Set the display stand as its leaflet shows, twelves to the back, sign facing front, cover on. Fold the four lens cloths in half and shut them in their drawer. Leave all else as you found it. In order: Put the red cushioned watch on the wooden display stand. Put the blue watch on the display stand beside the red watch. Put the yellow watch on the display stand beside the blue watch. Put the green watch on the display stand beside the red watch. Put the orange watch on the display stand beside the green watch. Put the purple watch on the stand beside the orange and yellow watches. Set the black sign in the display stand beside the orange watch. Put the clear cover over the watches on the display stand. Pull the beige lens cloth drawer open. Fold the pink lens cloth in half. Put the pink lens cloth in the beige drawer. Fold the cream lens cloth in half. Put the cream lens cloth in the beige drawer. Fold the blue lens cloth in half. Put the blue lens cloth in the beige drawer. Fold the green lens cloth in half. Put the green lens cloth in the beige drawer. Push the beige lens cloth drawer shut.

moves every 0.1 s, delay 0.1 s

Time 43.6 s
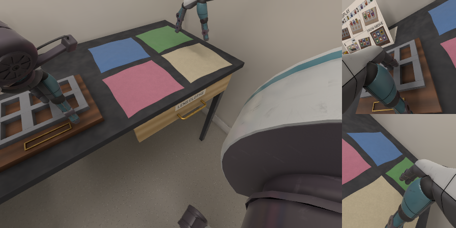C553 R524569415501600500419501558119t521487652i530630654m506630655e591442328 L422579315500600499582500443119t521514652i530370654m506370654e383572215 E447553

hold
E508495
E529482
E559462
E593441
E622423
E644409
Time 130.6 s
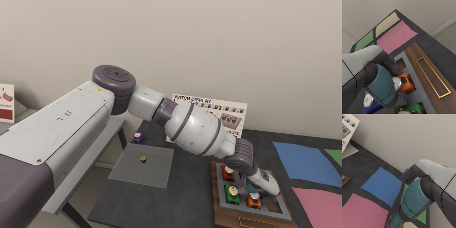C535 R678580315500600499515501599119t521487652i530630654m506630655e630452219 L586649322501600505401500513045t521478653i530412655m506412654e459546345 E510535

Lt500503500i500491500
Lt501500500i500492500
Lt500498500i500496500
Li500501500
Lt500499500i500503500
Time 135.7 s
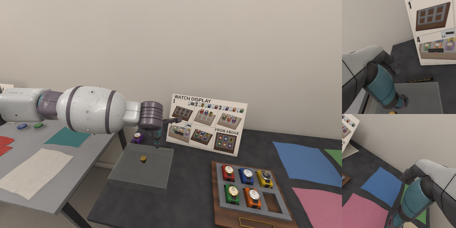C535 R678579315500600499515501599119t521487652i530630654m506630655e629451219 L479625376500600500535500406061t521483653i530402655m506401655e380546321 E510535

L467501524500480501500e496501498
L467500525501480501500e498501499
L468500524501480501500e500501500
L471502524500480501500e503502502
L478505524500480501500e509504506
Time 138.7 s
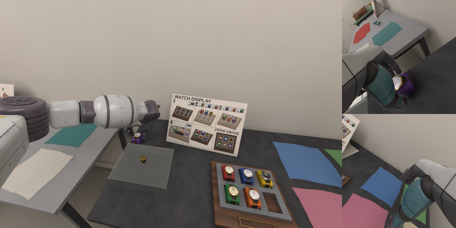C535 R678579315500600499515501599119t521487652i530630654m506630655e629451219 L447653409500600500597500477061t521483653i530402655m506401655e394562330 E510535

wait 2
Lt500496500i500504500m500504500
Lt500494500i500505500m500505500
Li500505500m500505500
Lt500496500i500505500m500505500
Lt500496500i500505500m500505500
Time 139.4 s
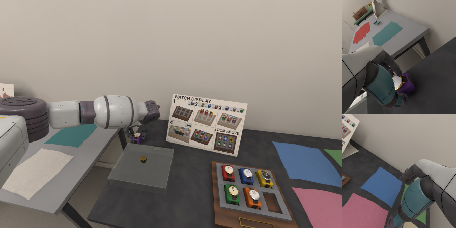C535 R678579315500600499515501599119t521487652i530630654m506630655e629451219 L447653409500600500597500477051t521478653i530406655m506406655e394563330 E510535

Lt500496500i500505500m500505500
Lt500496500i500505500m500505500
Lt500499500i500501500m500501500
Lt501494499i500503499m500501499
Lt501489498i500506499m500502499
Lt501488498i500507499m500503499
Lt501488498i499508499m500505499
Li499509498
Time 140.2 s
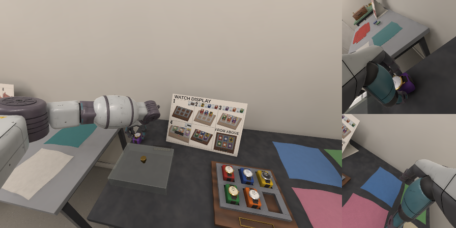C535 R678579315500600499515501599119t521487652i530630654m506630655e629451219 L447653409500600500597500477042t521473653i530411655m506411654e394563330 E510535

hold
hold
L500497500
L500492500
L500481501e497488500
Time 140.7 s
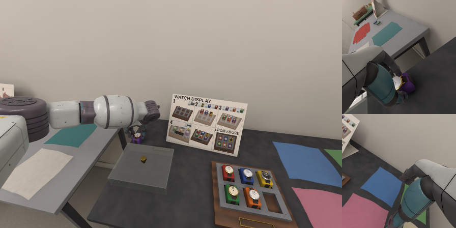C535 R678579315500600499515501599119t521487652i530630654m506630655e629451219 L447653409500600500597500477041t521474653i529412655m505412654e394563329 E510535

L500471500e496483500
L500464500e495482499
L500465499e495484499
L501467498500502500500e494485498
L503471495499504500500e492486497
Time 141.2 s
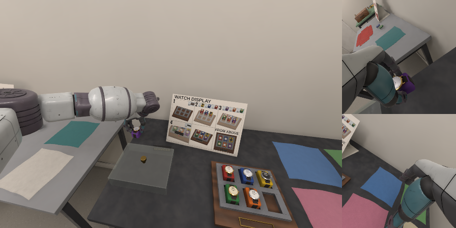C535 R678579315500600499515501599119t521487652i530630654m506630655e630451219 L447639409500600500597500477041t521474653i529412655m505412654e392555329 E510535

L507477487499509500500e489488494
L511486479500515500500e485491492
L513489474500518500500e483491490
L514492472500519500500t500488498e483493490
L515490473500520500500e483492489
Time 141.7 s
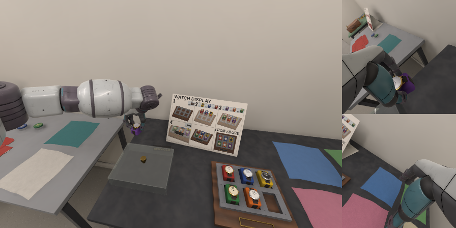C535 R678580315500600499515501599119t521487652i530630654m506630655e630451219 L452629401500600500591500458041t521474653i529412655m505412654e385549325 E510535

L514493473499520500500e484494489
L514492473499520500500e485494489
L516492474499519499500e486494490
L522494474500519499500e492496494
L529497475500520499500e498497499
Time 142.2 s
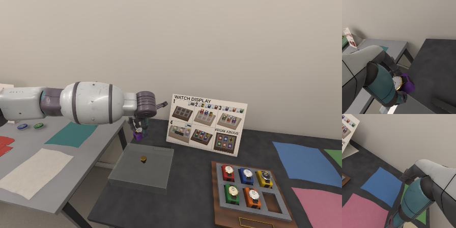C535 R678580315500600499515501599119t521487652i530630654m506630655e630452219 L460625387499600500570501429041t521474653i529412655m505412654e378546320 E510535

L534499475500520500500e504498503
L536500475499520500500e507500505
L538498476499519499500e509499506
L537500476499519499500e510499507
L536500476500520499500e509499506
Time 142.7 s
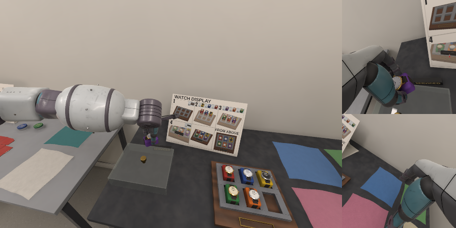C535 R678580315500600499515501599119t521487652i530630654m506630655e629451219 L478623375499600500541501409041t521474653i529412655m505412654e380545322 E510535

L536500476500520499500e511499507
L536500476500519499500e513499508
L537500476499519500500e516500510
L537499476499520500500e515500509
L535499477500519499500e514500508
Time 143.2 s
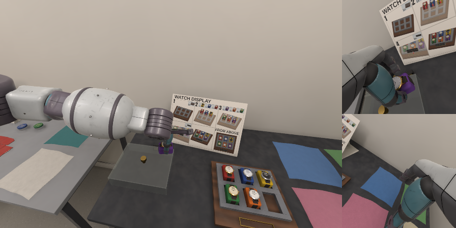C535 R678579315500600499515501599119t521487652i530630654m506630655e629451219 L497624363499600500507500400041t521474653i529412655m505412654e387544326 E510535

L522500485500512499500
hold
hold
hold
hold
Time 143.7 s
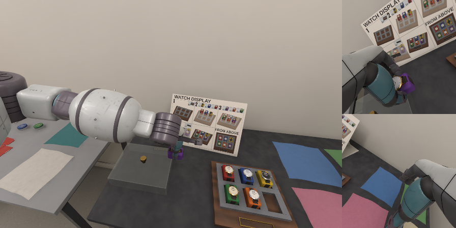C535 R678579315500600499515501599119t521487652i530630654m506630655e629451219 L507624357499600500488500401041t521474653i529412654m505412654e391544329 E510535

hold
L516499490500508499500
L530499480500516500500e516499508
L537500475500520500500e522497511
L538500476500520500500e522497511
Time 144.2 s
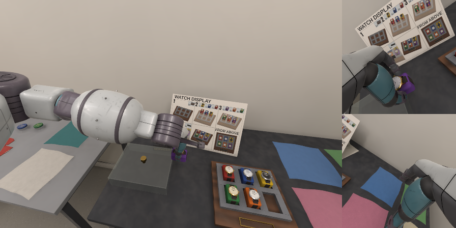C535 R678579315500600499515501599119t521487652i530630654m506630655e630451219 L513624354500600500478500402041t521474653i529412654m505412654e394545331 E510535

L537500475500520500500e523500510
L537498476500520499500e523498509
L537500476499520499500e525498510
L538501477499520499500e527499510
L540501481500520499500e528499510
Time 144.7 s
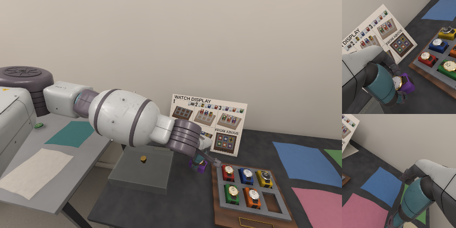C535 R678580315500600499515501599119t521487652i530630654m506630655e630451219 L533624342499600500445500417041t521474653i529412654m505412654e407543337 E510535

L542500485500520499500e531498509
L542502485499520500500e533499509
L543501486500519499500e535497508
L543502486500519499500e536497507
L543502486500520499500e537497506
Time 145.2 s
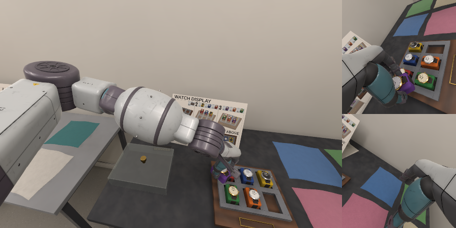C535 R678579315500600499515501599119t521487652i530630654m506630655e629451219 L555624334499600501419500441041t521474653i529412654m505412654e424541342 E510535

L543502486499520499500e537496505
L543502486499520499500e539495503
L544501487500520499500e541494502
L544501487500520499500e543494500
L543503486500519499500e543497499
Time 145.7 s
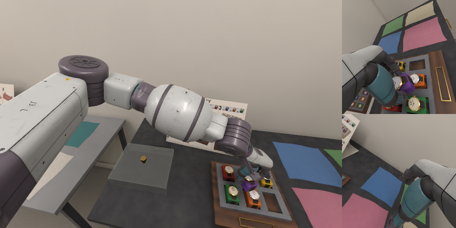C535 R678579315500600499515501599119t521487652i530630654m506630655e629451219 L578625328500600501404500474041t521474653i529412654m505412654e445538345 E510535

L543501487500519499500
L543503486499519499500
L541503487499518499500
L531508491500514499500
L519514495500509499500e520514497
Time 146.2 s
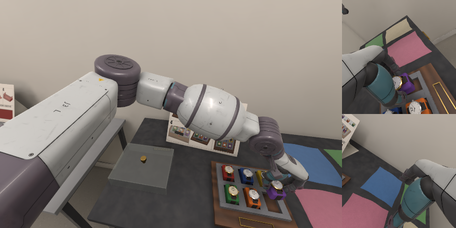C535 R678580315500600499515501599119t521487652i530630654m506630655e629452219 L600627321500600500400500508041t521474653i529412654m505412654e467539344 E510535

L507521498
L501524499
L499524499
L500523500
L501517501
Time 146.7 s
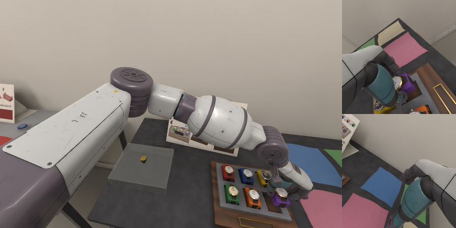C535 R678580315500600499515501599119t521487652i530630654m506630655e630452219 L605637320501600500401501516041t521474653i529412654m505412654e473548344 E510535

L500510500
L500503500
hold
hold
hold
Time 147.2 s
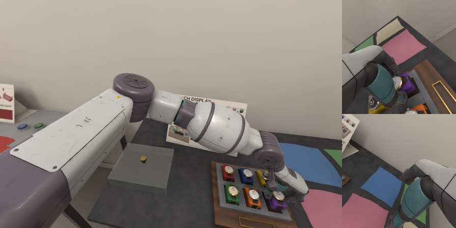C535 R678580315500600499515501599119t521487652i530630654m506630655e630452219 L605642320501600500401501516041t521474653i529412654m505412654e474551344 E510535

L500500500
L499502500
L499505499e502499500
L499507499
L499508500
L499509500
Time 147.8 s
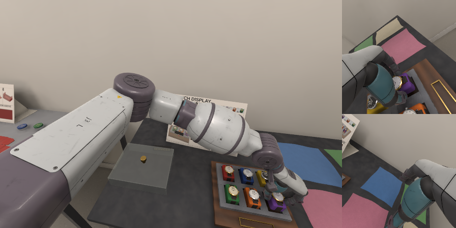C535 R678579315500600499515501599119t521487652i530630654m506630655e630451219 L605644319501600500401501516041t521474653i529412654m505412654e474551343 E510535

L500510500t499488498i501507499
L500509500
L500507500
hold
L500501500
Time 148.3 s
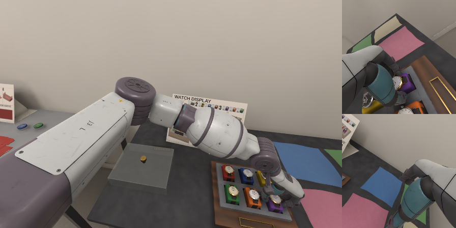C535 R678579315500600499515501599119t521487652i530630654m506630655e629451219 L605648319501600500401501516041t520474653i530412655m505412655e474554343 E510535

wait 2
Lt501491499i500506499m500504499
Lt500497500i500502500m500501500
Lt500501500i500499500m500499500
hold
Lt500501500i500499500m500499500
Li500499500m500499500
Lt500503500i500497500m500497500
Lt501505500i500494500m500495500
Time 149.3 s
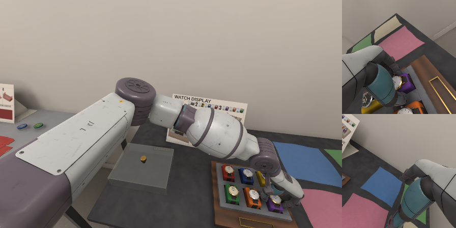C535 R678579315500600499515501599119t521487652i530630654m506630655e629451219 L605648319501600500401501516046t520476653i531410655m505409655e474554343 E510535

Lt501504500
Lt501501500i499497500
hold
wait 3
L500498500
L500495500
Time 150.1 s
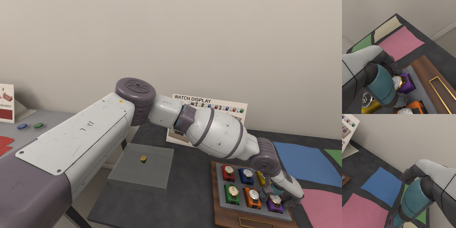C535 R678579315500600499515501599119t521487652i530630654m506630655e629451219 L605648320501600500401501516054t521479653i530405655m505405655e474554343 E510535

L500487500
L500480500e499485501
L500476500
L499476500t501501500m500499500
L494479503i500499500
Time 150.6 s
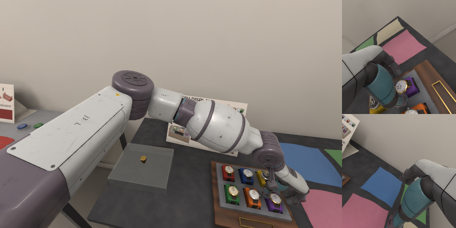C535 R678579315500600499515501599119t521487652i530630654m506630655e629451219 L605640320501600500401501516054t521479653i530405655m505405655e473549344 E510535

L487481508
L474488516t500504500i500496500m500496500e473489504
L463494523500499501500t500501500i500499500m500499500
L457497527t500504500i500497500m500497500
L456498527500498500500t500501500i500499500m500499500e454500504
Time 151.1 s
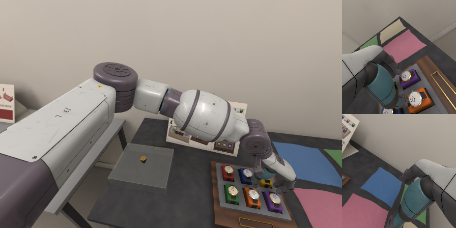C535 R678580315500600499515501599119t521487652i530630654m506630655e630452219 L592633327500600501401500515059t521482653i530402655m505402655e462544345 E510535

L456497527t500504500i500496500m500496500e454498502
L456497527500499501500t500501500i500499500m500499500e455498499
L457497527499499501500t500504500i500496500m501497500e455499497
L457498527499498501500t500501500i500499500m501499500e456501496
L456499527t500504500i500496500m500496500e456503495
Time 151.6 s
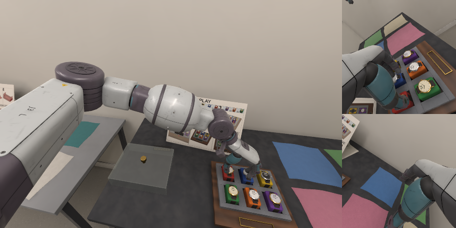C535 R679580315500600499515501599119t521487652i530630654m506630655e630452219 L569631340501600500401501513067t521486653i530398655m506398655e438543345 E510535

L456497528500499501500t500501500i500499500m500499500e457501493
L456496528500499500500t500505500i500496500m500496500e459501491
L457497527500498500500t500502500i500499500m500499500e459503489
L457498527t500505500i500496500m500495500e461504488
L457498527500498501500t500502500i500498500m500498500e463504488
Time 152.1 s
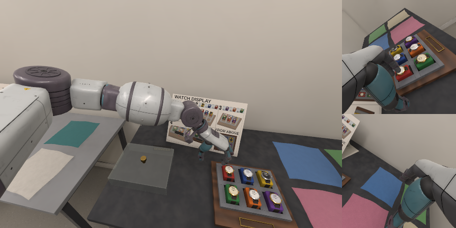C535 R678579315500600499515501599119t521487652i530630654m506630655e630452219 L546630353501600501400501510074t521490653i530395655m506395655e415545340 E510535

L456499527t500505500i500495500m500495500e465504487
L456498527t500502500i500498500m500498500e468504487
L457497528500499500500t500505500i500495500m500495500e469503486
L457501527t500502500i500498500m500498500e473506487
L458501529500499501500t500505500i500495500m500495500
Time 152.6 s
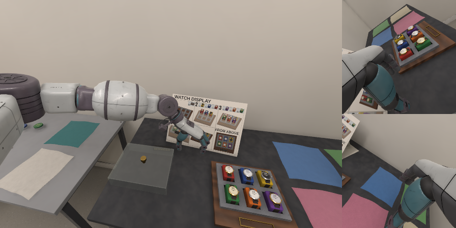C535 R678580315500600499515501599119t521487652i530630654m506630655e630451219 L522629366501600500400501508086t521495654i530389655m506389655e397547332 E510535

L458502530t500503500i500497500m500497500
L458505530t500506500i500495500m500495500e481508489
L459505530t500503500i500497500m500497500e483506490
L459503531t500505500i500495500m500495500e485505490
L460505529e487506491
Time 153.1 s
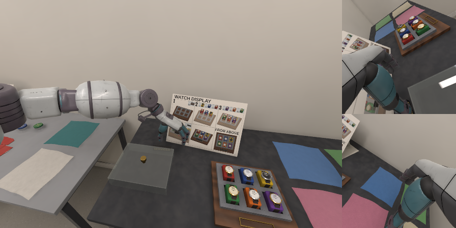C535 R678579315500600499515501599119t521487652i530630654m506630655e629451219 L500630380501600500400501508098t521501654i530383655m506383655e385550325 E510535

L468509523t500505500i500495500m500494500e492506494
L477517516t501507499i500494499m500492499e496509497
L489521509t501509498i500493499m500490499e501510500
L497526503i500493499m500493500e503511501
L501527501e505511502
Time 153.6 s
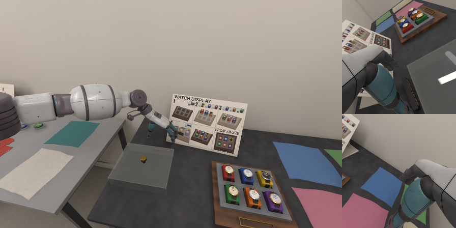C535 R678579315500600499515501599119t521487652i530630654m506630655e630451219 L487638389500600500400500508119t522512652i530372654m506371654e381555322 E510535

L500527500e504511501
L499519500
L499511500
hold
L501501499
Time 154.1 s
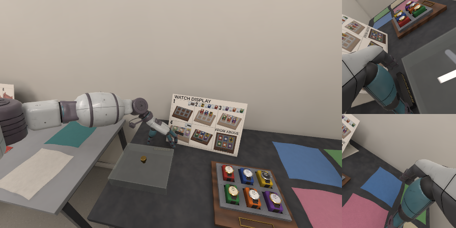C535 R678580315500600499515501599119t521487652i530630654m506630655e630452219 L487648389500600500400500507119t522514652i530372654m506369655e383560323 E510535

hold
hold
hold
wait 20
L500501500
L501502501
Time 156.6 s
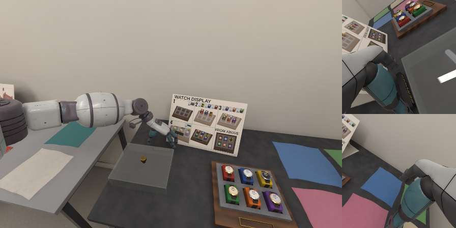C535 R678580315500600499515501599119t521487652i530630654m506630655e630452219 L487648389500600500400500508119t522514652i530372654m506369655e383560323 E510535

L502505501
L502509500
L502512500
L501513500
L500513500
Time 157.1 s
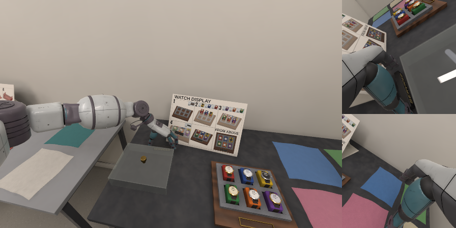C535 R678580315500600499515501599119t521487652i530630654m506630655e630452219 L488652389500600500400500508119t522514652i530372654m506369655e384562323 E510535

L500512500
L500508500
L500505500
hold
hold
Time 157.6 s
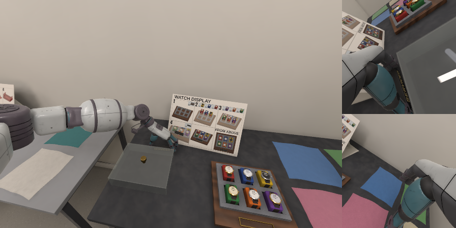C535 R678580315500600499515501599119t521487652i530630654m506630655e630452219 L488657389500600500400500508119t522514652i530372654m506369655e385565323 E510535

hold
Lt500491502i500503501m500503500
Lt500489502i500505501m500505500
Li500504500
Lt499500500i500500499m500505500
Li500496499m500505500
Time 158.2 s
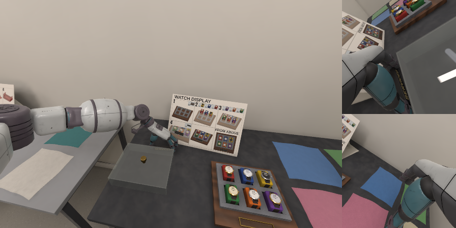C535 R678580315500600499515501599119t521487652i530630654m506630655e630452219 L488657389500600500400500508108t522504653i530377655m506374655e385565323 E510535

Lm500505500
Lt500496501i500504501m500499500
Lt501491501i500509501m500499500
Lt501488502i500510502m500501500
Lm500503500
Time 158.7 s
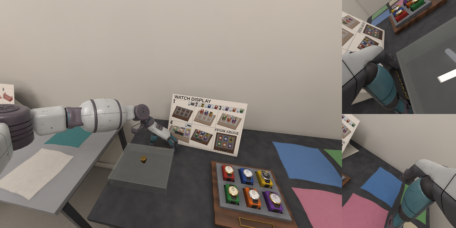C535 R678580315500600499515501599119t521487652i530630654m506630655e630452219 L488657389500600500400500508105t522503654i530380655m506376655e385565323 E510535

L500499500t499493501m500506501
L500497500i499501500e500496501
L500495500e500495501
L500492500m501507500e499495501
L500490500e498495500
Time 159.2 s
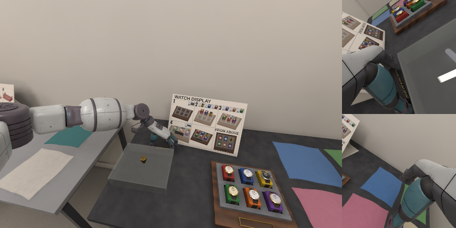C535 R678580315500600499515501599119t521487652i530630654m506630655e630452219 L488655389500600500400500508101t521501654i530383656m505375655e385564324 E510535

L500485500e498493500
L500479501e497489499
L500476500e496488499
L500475499e496489499
L500474499e496489499
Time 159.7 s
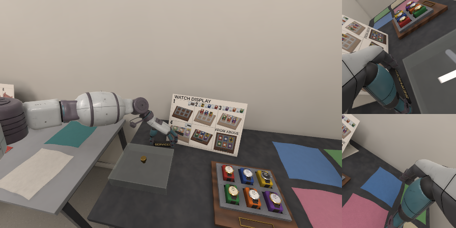C535 R678580315500600499515501599119t521487652i530630654m506630655e630451219 L488646389500600501400500507101t521501654i530383656m505375654e383560323 E510535

L500475501e497488499
L500480500e498490500
L500486500
L500494500
L500497501
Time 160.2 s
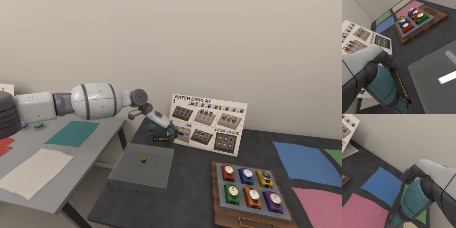C535 R678579315500600499515501599119t521487652i530630654m506630655e629451219 L488635389500600500400500507101t522501654i530383656m505375654e382554323 E510535

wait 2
L501499499t498494501m502507501
L504499497
L511499490
L518498483
L525497477e505495504
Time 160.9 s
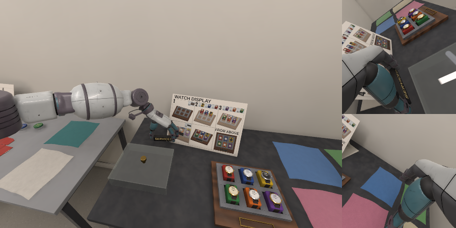C535 R678579315500600499515501599119t521487652i530630654m506630655e630451219 L490635388500600500400500507102t520501654i530383656m506375655e382554323 E510535

L529496474e507493505
L531496472e509493506
L531495473e511494507
L531497472e513494508
L531497472e513494508
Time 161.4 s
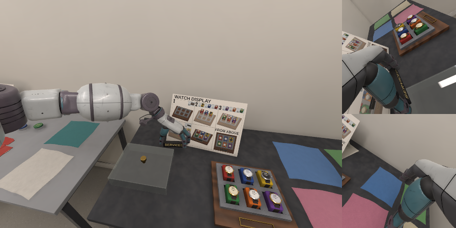C535 R678579315500600499515501599119t521487652i530630654m506630655e629451219 L505633375500600501400500507102t520501654i530383656m506375655e386551326 E510535

L531495472e514493508
L530496472e516494509
L531497471500501499500e517494509
L530498471e518494509
L529498470500502499500e519493509
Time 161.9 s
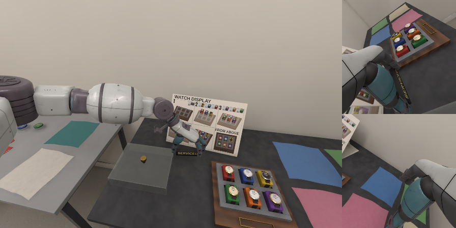C535 R678579315500600499515501599119t521487652i530630654m506630655e629451219 L521632361500600501400500508102t520501654i530383656m506375655e394547331 E510535

L527500469t500494500
L527501468500502500500
L527501469500502500500
L527502469501503499500e524495509
L527501468501503499500
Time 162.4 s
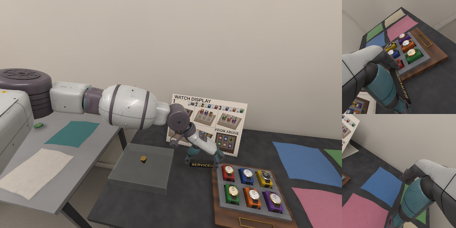C535 R678580315500600499515501599119t521487652i530630654m506630655e630451219 L537632346500600501401500511101t521501654i530383656m506375655e404545336 E510535

L527500469
L527501468500502500500
L527502468500503500500e530499509
L527502468501503499500e531498508
L527502468501502499500
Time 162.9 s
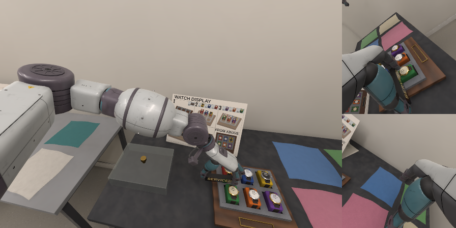C535 R678579315500600499515501599119t521487652i530630654m506630655e629451219 L551633330500600502401500515101t521501654i530383656m506376655e419543341 E510535

L527500469500502499500t501493501m500507500
L527501468500503500500
L526502468
L527501469501502499500e535504503
L527501469501502499500
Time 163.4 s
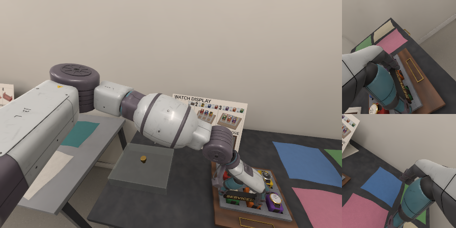C535 R678579315500600499515501599119t521487652i530630654m506630655e629451219 L566633314500600503402500519101t522501654i530383656m505376655e436545344 E510535

L525503472501503500500
L521507475500502500500
L515512484500501499500t498493501
L509518492
L505521497
